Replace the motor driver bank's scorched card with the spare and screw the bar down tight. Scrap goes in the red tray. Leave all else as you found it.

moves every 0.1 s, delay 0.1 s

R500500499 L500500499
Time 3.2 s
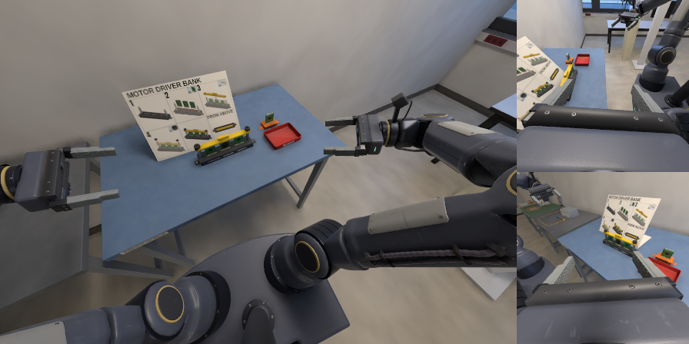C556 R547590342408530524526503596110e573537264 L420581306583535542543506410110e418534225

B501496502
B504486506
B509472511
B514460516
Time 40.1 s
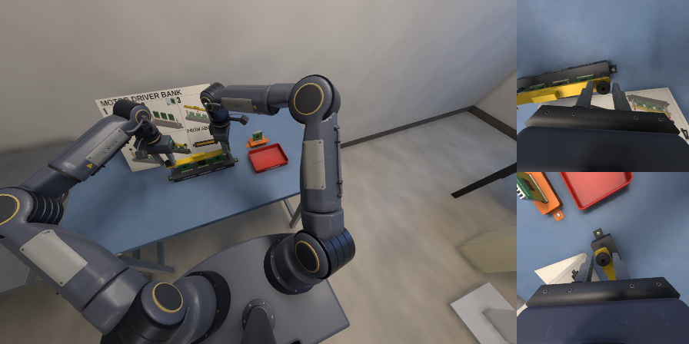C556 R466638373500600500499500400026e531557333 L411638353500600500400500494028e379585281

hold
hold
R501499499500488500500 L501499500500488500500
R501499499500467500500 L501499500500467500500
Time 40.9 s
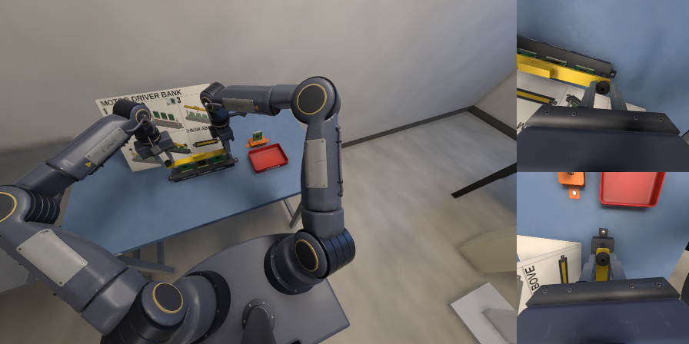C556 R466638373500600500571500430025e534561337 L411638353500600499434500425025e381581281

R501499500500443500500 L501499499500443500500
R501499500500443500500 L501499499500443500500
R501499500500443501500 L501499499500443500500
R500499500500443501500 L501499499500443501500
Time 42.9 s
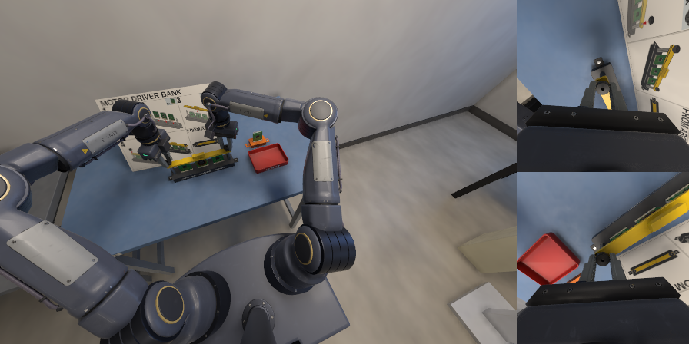C556 R467637373500600500400500490025e541582349 L411637353500600500484500599025e395559278

R500499498500442500500 L503498499500443500500
R500499498500443500500 L503498499500443500500
R501499498499456500500 L502498499500455500500
R501499499499476500500 L502498499500477500500
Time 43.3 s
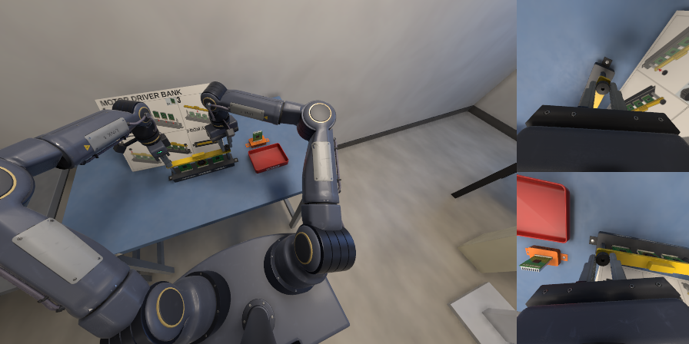C556 R466637373500600501431501428025e541585350 L411637353500600500424500565025e400556278

L502498499500494500500
hold
hold
R501499499500500500510 L502498499500501500510
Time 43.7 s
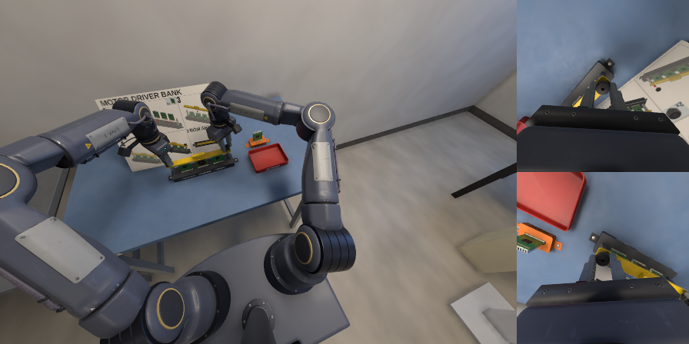C556 R466637373500600500440500420025e541585350 L411637353500600500417500556025e400555278

hold
hold
hold
hold
hold
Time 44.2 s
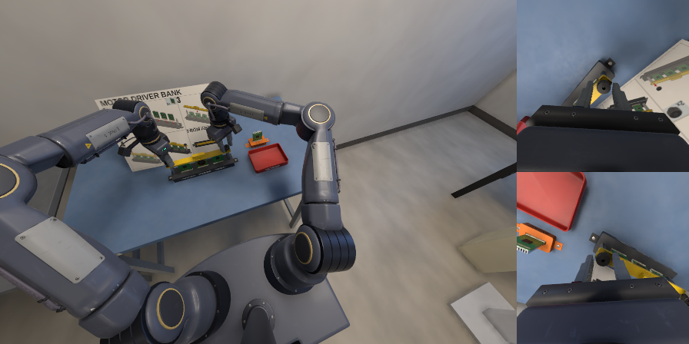C556 R466637373500600500440500420035e541585350 L411637353500600500417500556035e400555278

R500500499500512500500 L500500500500512500500
R500499499500534500500 L501500499500533500500
R500499499500550500500e500495498 L501500499500549499500
R501499499500555500500 L500499499500555499500
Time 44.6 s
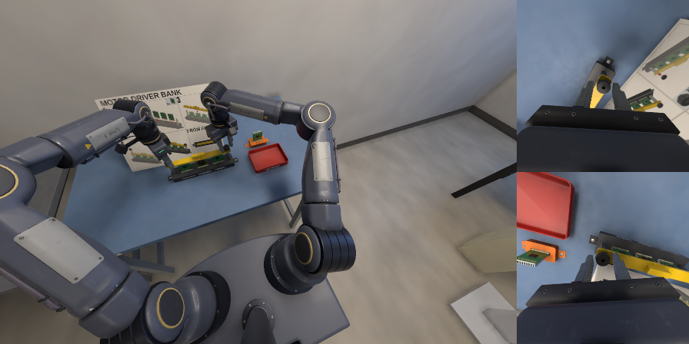C556 R466637373500600500413500451035e541584350 L411637353500600499446500584035e398557278

R500499499500556500500 L500499499500556500500
R500499499501556500500 L500500499501556500500
R500499498500557500500 L500500499501557500500e487513501
R501500499500556500500 L500499499500556500500
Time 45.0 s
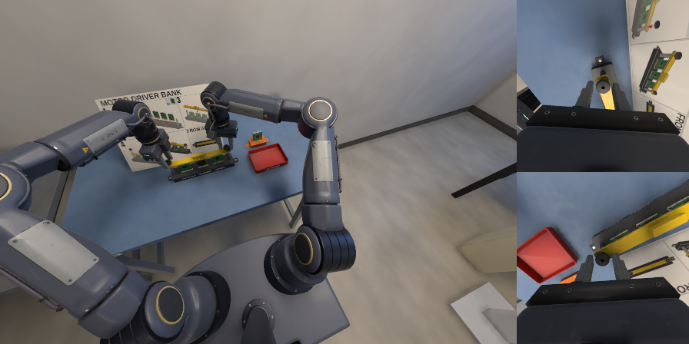C556 R466638373500600500404500528035e540580348 L411637353500600500522500598035e393561278

R501499500500557500500e499494497 L501499499500557500500
R501499499500557500500 L501499499500557500500
R501499499500557500500 L501499499500557500500
R500499499500557500500 L500500499500557500500
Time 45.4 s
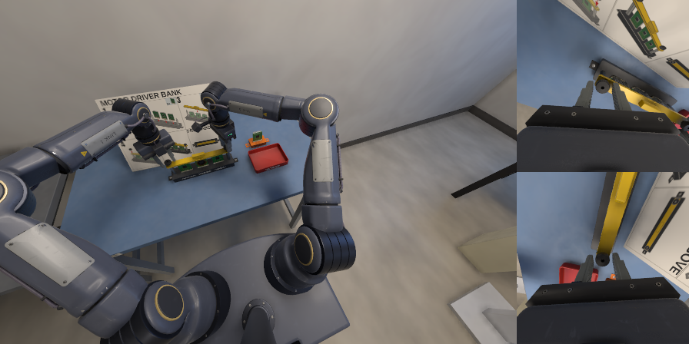C556 R466637373500600500454500589035e540576346 L411637353500600499586500551035e389565279

R500499499500556500500 L500499499501556500500
R501499499500556500500 L501500499500556500500
R501499499501556500500 L501499499500556500500
R501500499500557500500 L500499500500557500500
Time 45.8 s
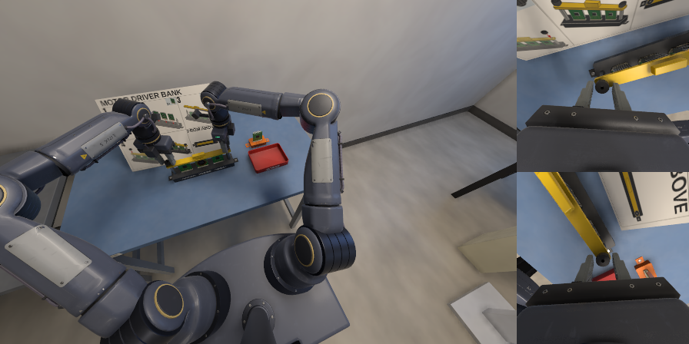C556 R466637373500600500532500595035e539571344 L411637353500600500596500473035e386569279

R500499499500556500500 L500499499500556500500
R500499499500557500500e496493496 L501500499500557500500
R501499499500557500500 L501500499500557500500
R501499499500556500500 L501499499500556500500e493515504
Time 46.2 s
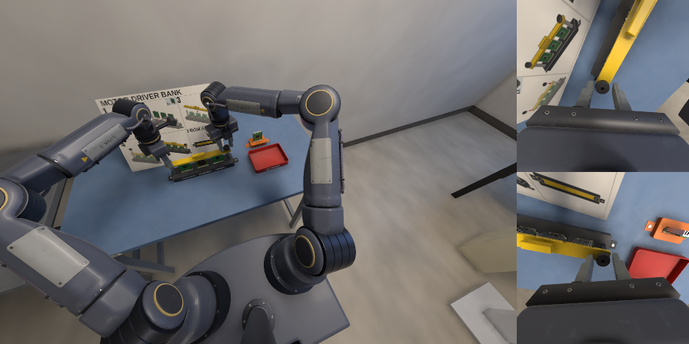C556 R466638373500600500590500543035e538568342 L411638353500600500548500412035e384574279

R501499499500557500500 L501499499500557500500
R500499499500556500500 L500500499500556500500
R501499499500556500500 L501499499500556500500
R501499500500556500500 L501499499500556500500
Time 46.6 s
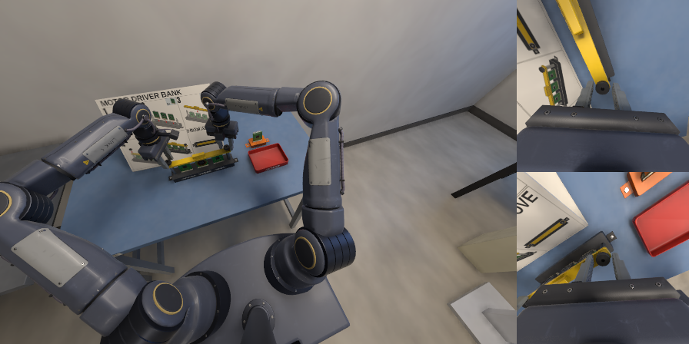C556 R466638373500600500589500455035e536563339 L411637353500600500460500408035e381579280

R501499499500556499500 L500499499500556500500
R500499499500556500500 L500499499500556500500
R500500499500557500500 L501499500500557500500
R501499499500557500500 L501500499500556500500e497513505
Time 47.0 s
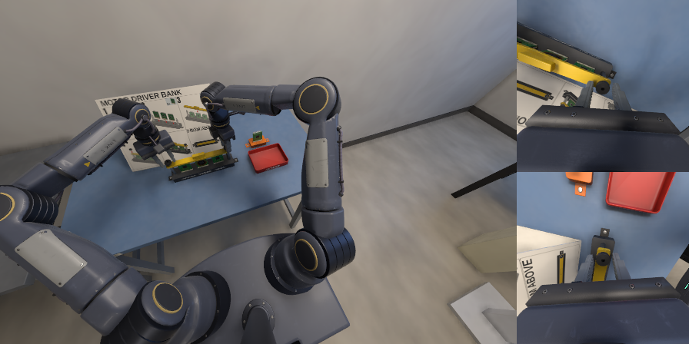C556 R466638373500600500539500408035e533559335 L411637353500600500411500455035e380582281

R501499500500545500500 L501500499500545500500
R501499499500523500500 L500500499500523500500
hold
hold
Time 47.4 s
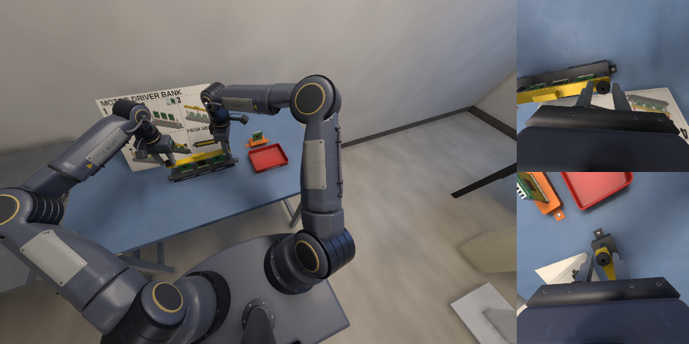C556 R466638373500600500499500400035e531558334 L411638353500600500400500495035e379585281

hold
R500499499500499500486 L501499499500500500486
hold
hold
hold
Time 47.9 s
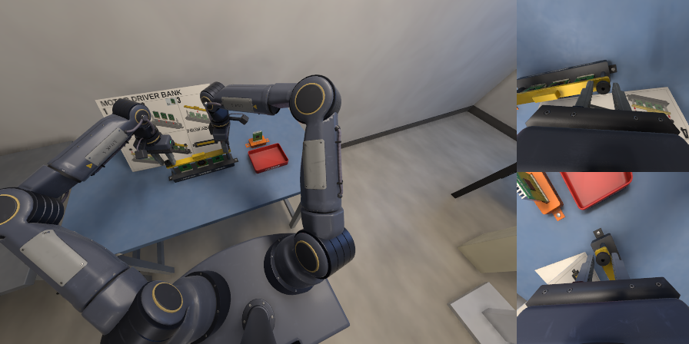C556 R466638373500600500500500400025e531558334 L411638353500600500400500495025e379585281

hold
hold
R501500499500489500500 L502499499500488500500
R501500499500469500500 L502499499500467500500
R501499499500454500500 L501499499500451500500
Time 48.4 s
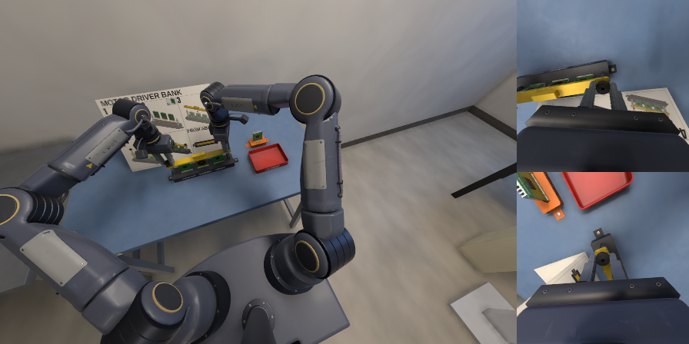C556 R466638373500600500510500401025e532558334 L411638353500600500401500483025e380584281

R501499499500448500500 L501499499500444500500
R501499500500448500500 L501498499500443500500e504493501
R501499500500447501500 L501498499500443500500
R501499500500447501500 L501498499500442500500
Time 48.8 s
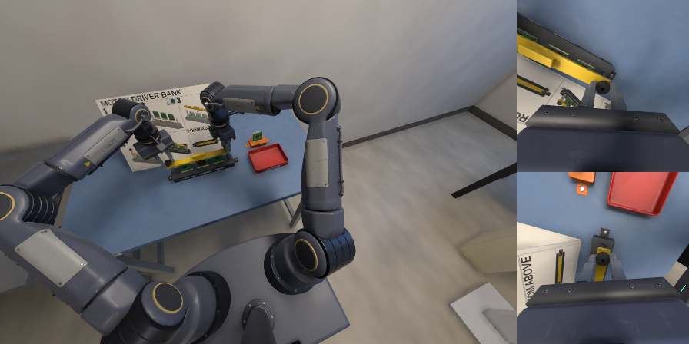C556 R466637373500600500580500440025e534562337 L411637353500600500450500413025e381580280

R501499500500447500500 L501498499500443500500
R501499500501448500500 L501498499500444500500
R500499500500448501500 L501498499499444500500
R500499500500448501500 L501498499499443500500
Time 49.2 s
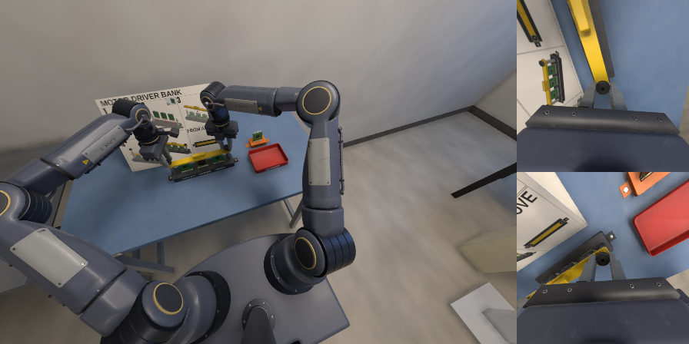C556 R466637373500600500600500510025e536565340 L411637353500600500528500404025e383575280

R500498500500447501500 L501498498500443500500e505491500
R500498500501447501500e505513508 L501498498500443500500
R500498500501447501500 L501497498500443500500
R500498500500447501500 L501497498499443500500
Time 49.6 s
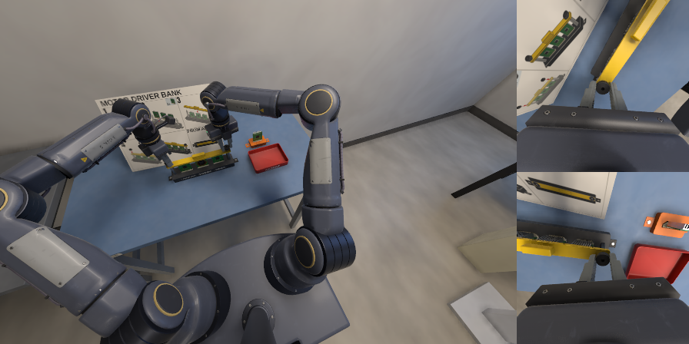C556 R466637373501600500566500575025e538570343 L411637353500600500589500454025e385571279

R500498499500447501500 L501497498499444500500
R500498499500448501500 L501497498500443500500
R500498499500448501500 L502497498500443501500
R500498499500447501500 L502497498499444500500
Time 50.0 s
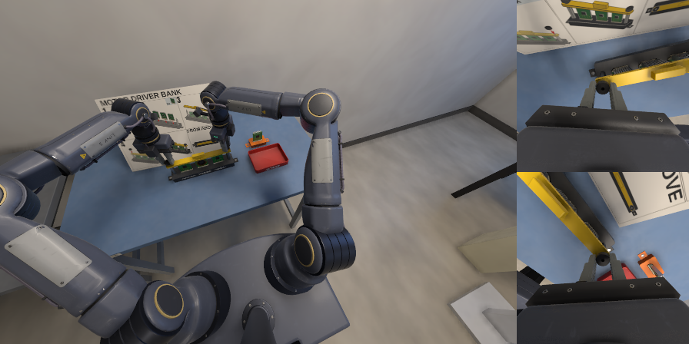C556 R467637373501600500507500600025e540573345 L411637353500600500597500522025e389566278

R500497499500446501500 L502497498499443500500
R500497499500447501500 L502497498500443500500
R500497499500448501500 L502497498500443500500e507492501
R500497499500447500500 L502497498500443500500
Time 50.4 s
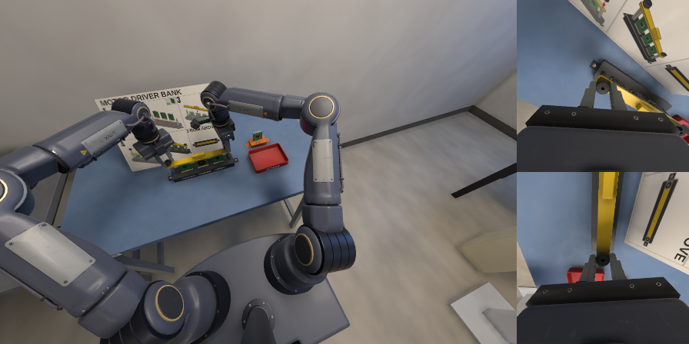C556 R467637373500600500430500571025e541577347 L411637353500600500542500591025e392562278

R500497499500448500500 L502497498500444500500
R500497499500448500500 L502496499500444500500
R500497499500447500500e499513505 L502496499500444500500
R500497499500447500500 L502496499500443500500
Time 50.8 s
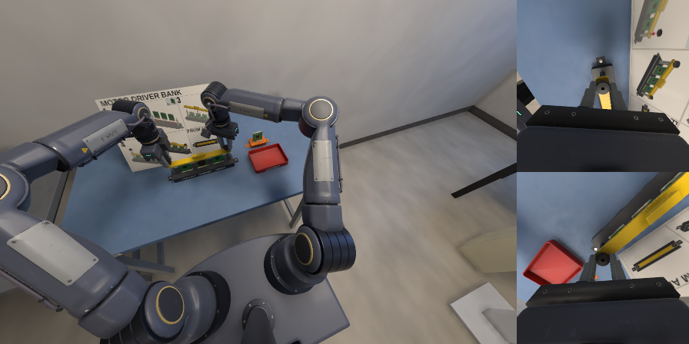C556 R466637373500600500401500514025e541581348 L411637353500600500473500596025e396558278

R500497499500448501500 L502496499500444500500
R501498499500459500500 L502497499500456500500
R501500499500479500500 L501499499500478500500
hold
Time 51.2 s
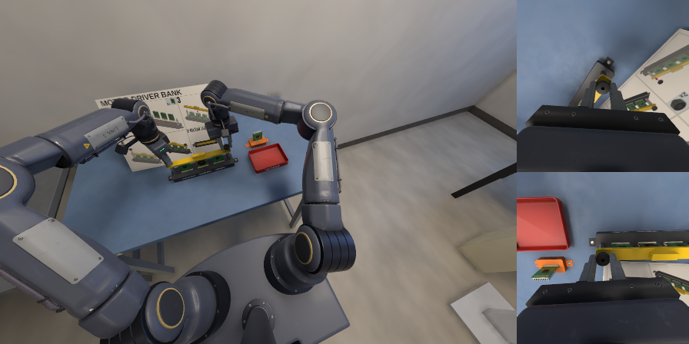C556 R466636373500600500412500452025e541584350 L411636353500600500418500558025e400555278

hold
R501499499500500500500 L501500499500500500500
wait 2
R501493499500502500500 L501492499500502500500
R501486497500505500500 L502486497500505500500
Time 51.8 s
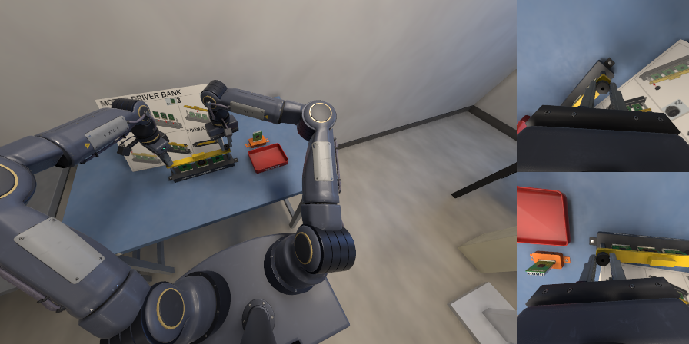C556 R466636373500600500413500451025e541583349 L411636353500600500418500557025e400555278

R504484490500511500500 L504483490500511500500
R507487482500516500500 L506487481500516500500
R511494474500519500500 L508494473500519500500
R513500469500519500500 L510501468500519499500
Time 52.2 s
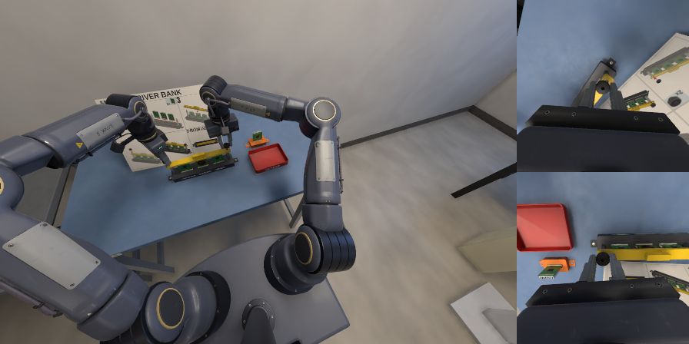C556 R468631368500600500406500466025e545578347 L413631348500600500428500569025e400551272

R514504466500519500500 L511504466500519499500
R514506467499519500500 L511506466500519500500
R512509471499519500500e514496496 L510508470500519500500
R511513475499519500500 L508512474499519500500
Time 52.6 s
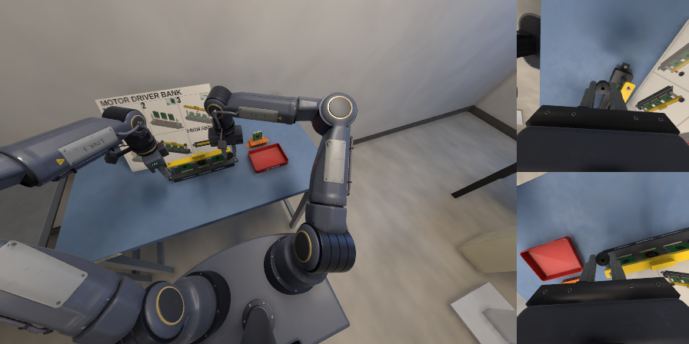C556 R474634354500600500400500496025e552575345 L417633334500600500452500588025e399547262

R509517478500520500500 L507517478499520500500
R508520483500520500500 L506520482500519500500e492504496
R505524487500519500500 L504524486500519500500
R503528491499519500500 L503527491500519500500
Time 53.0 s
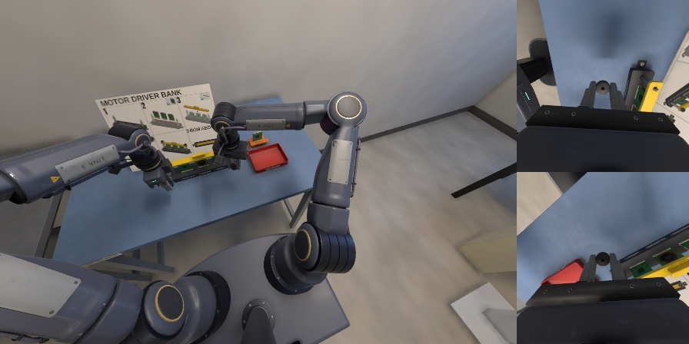C556 R477641347500600500402500521025e554574344 L419640327500600500475500597025e396548260

R502532495500519500500 L502531495500519500500
R502533498500519500500 L501533497500519500500
R500529499500516500500 L500529498500516500500
R500523499500512500500 L500522499501512500500
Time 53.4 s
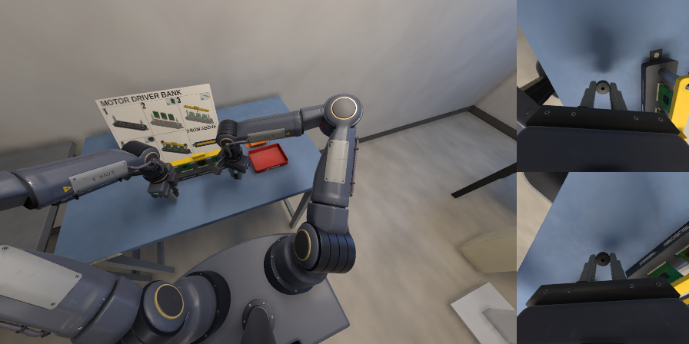C556 R477656346500600500412500548025e553577346 L420655325500600499505501600025e393553265

R500516499 L500516499
R501510499500502500500 L501510499500502500500
R501505499 L501505499
hold
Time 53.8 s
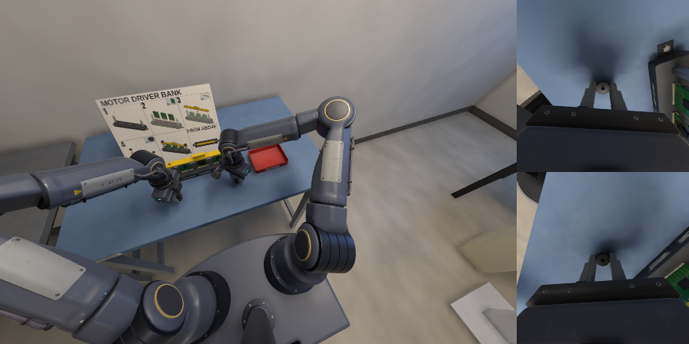C556 R477661346500600499415501553025e552579347 L420660325500600500510500599025e391556268

hold
hold
R500499499
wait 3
R501499500500500500528 L500499499500500500540
L500500499500500500540
